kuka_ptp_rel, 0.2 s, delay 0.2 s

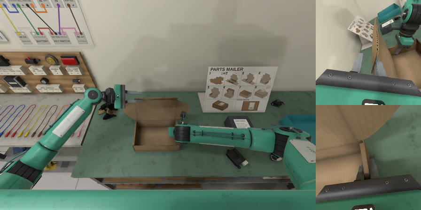R joints 49 35 -91 109 17 -75 87, 524 -108 29, 54 0 -84, 0 -100 0, 9. L joints 26 36 -31 102 100 -51 -98, 591 92 248, 24 -93 -27, -76 -1 -64, 29. Torso joints 711. Base. Head 0 50. Camera 128 0 738, 64 0 -77, 0 -100 0

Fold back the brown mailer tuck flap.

R: GRIP(5.2)
L: PTP_REL {A1 -1.01, A2 1.42, A3 1.45, A4 0.88, A5 1.50, A6 -0.64, A7 -0.42}
L: GRIP(48.3)
